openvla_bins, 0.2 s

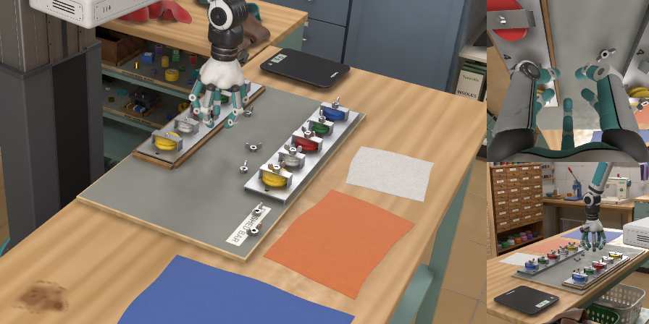R -58 -103 1863, -10 87 49, 12 50 -86, 50, tips 0 -34 146, 32 -10 146, 19 27 146, -19 27 146, -31 -10 146. Camera 997, 7 -85 -53

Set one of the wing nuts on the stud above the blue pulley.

156 128 133 131 133 128 74 128 126 129 131 127 130 130 131 130 126 131 130 125 127 130
